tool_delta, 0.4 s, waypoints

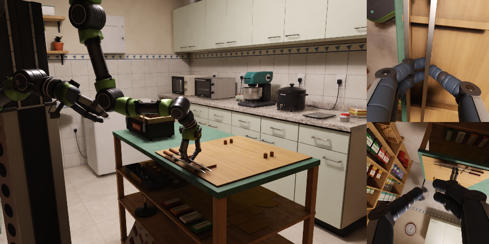R -259 152 870, 76 60 25, -53 34 78, 15, tips 0 -17 145, 12 16 146, -12 16 147. L 21 407 1173, -9 99 -6, 84 11 53, 1, tips 0 8 144, 12 -9 146, -12 -9 146. Base. Camera 440, 0 20 98, 100 2 0

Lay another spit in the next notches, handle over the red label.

R500500500500500500499t500500500i500500500m500500500 L500483352500500500499t500474485i500521489m500522489 B500500500
